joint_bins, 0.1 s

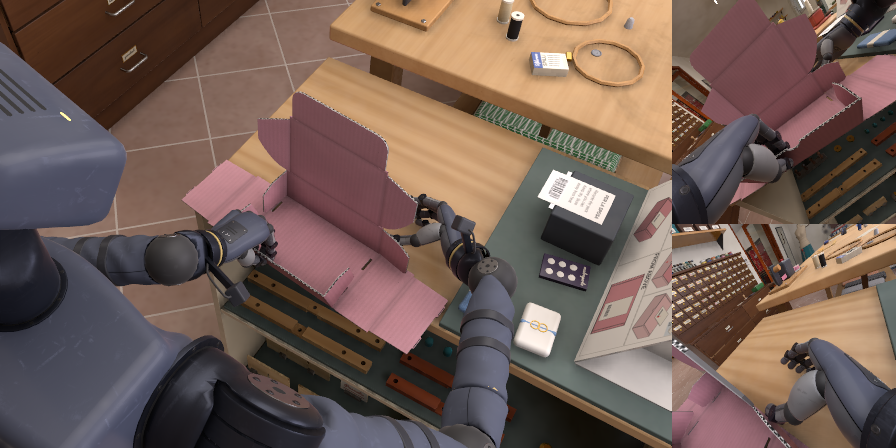R joints 34 32 -37 69 110 -43 -1, 621 -117 848, -12 90 -42, 99 13 0, 65, tips 15 6 124, 21 85 125, 4 86 125, -13 85 122, -28 88 110. L joints 19 26 -61 127 -17 -81 58, 439 39 842, 32 -5 -95, -93 14 -33, 0, tips 14 -39 124, 21 -51 125, 4 -51 125, -12 -50 122, -28 -49 109. Torso joints 688. Base. Camera -100 -395 1800, 54 30 -78, 52 -86 3

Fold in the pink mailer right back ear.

128 139 120 140 112 139 147 171 128 129 128 128 128 128 128 128 128 128 128 128 128 128 128 128 128 128 128 128 128 128 0 128 128 128 128 128 128 128 128 128 128 128 128 128 128 128 128 128 128 128
